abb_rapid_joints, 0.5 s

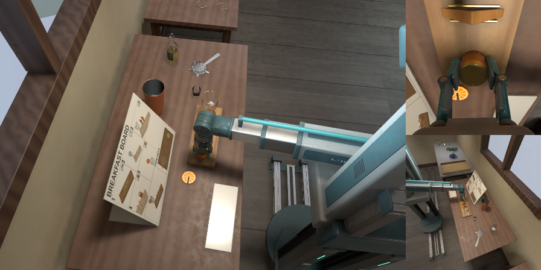R joints -79 82 95 84 0 -82 -101, 168 621 864, 0 0 -100, 0 -100 0, 40. Torso joints 696. Base. Camera -442 607 2046, 51 1 -86, 10 -99 4
MoveAbsJ [-79.2,81.6,94.8,83.8,0.2,-81.6,-100.9], vmax, fine, tool0;
g_MoveTo 39.7;
Set_torso [695.7];
Set_base [0.0,0.0,0.0];

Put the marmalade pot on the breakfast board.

MoveAbsJ [-79.3,81.3,94.4,83.4,-0.3,-81.0,-100.7], vmax, fine, tool0;
g_MoveTo 57.9;
